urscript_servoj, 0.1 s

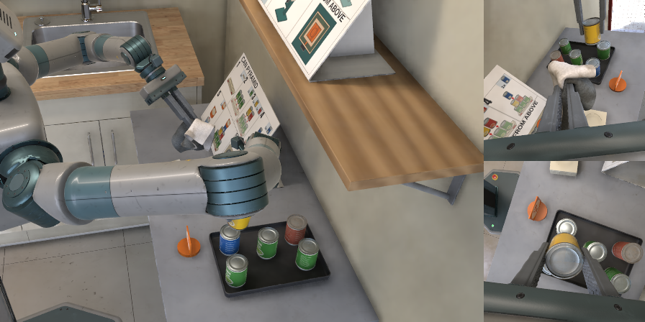R joints -54 134 39 115 -64 50 -39, 537 -255 200, -2 23 -97, 100 -6 -4, 57. L joints 64 43 -56 133 -113 65 9, 542 31 288, 36 -69 -63, -93 -33 -17, 10. Torso joints 776. Base. Camera 7 -1086 1225, 40 64 -65, 87 -49 6
servoj([-0.9365, 2.3456, 0.6736, 2.0023, -1.1124, 0.8779, -0.6841]) # right
rq_move(141) # right
servoj([1.1090, 0.7566, -0.9830, 2.3232, -1.9640, 1.1367, 0.1493]) # left
rq_move(236) # left
set_torso([0.776])
set_base([0.000, 0.000, 0.0000])

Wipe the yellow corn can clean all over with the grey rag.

servoj([-0.8005, 2.2392, 0.5240, 2.0736, -1.1915, 0.9335, -0.5398]) # right
rq_move(161) # right
servoj([1.1102, 0.7561, -0.9834, 2.3228, -1.9627, 1.1381, 0.1488]) # left
rq_move(243) # left
set_base([0.000, 0.000, 0.0002])
